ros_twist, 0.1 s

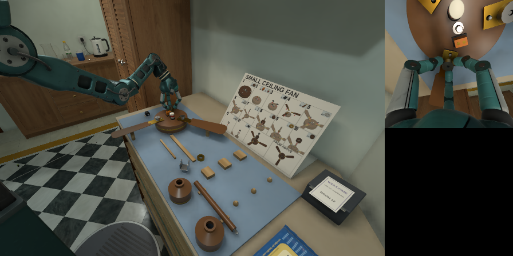R 622 -50 90, -1 0 -100, -25 97 1, 26, tips 0 -22 152, 17 10 151, -18 11 151. Base. Camera -99 -572 566, 72 39 -58, 46 -89 -2

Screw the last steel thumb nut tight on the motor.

twist: {linear: {x: 0.002, y: -0.004, z: 0.004}, angular: {x: 0.01, y: -0.03, z: 2.05}}
gripper: {position: 0.029}
thumb: {thumb_x: 0.000, thumb_y: 0.000, thumb_z: 0.000}
index: {index_x: 0.016, index_y: 0.009, index_z: 0.005}
middle: {middle_x: -0.013, middle_y: 0.005, middle_z: 0.005}
cmd_vel: {linear: {x: 0.000, y: 0.000}, angular: {z: 0.00}}
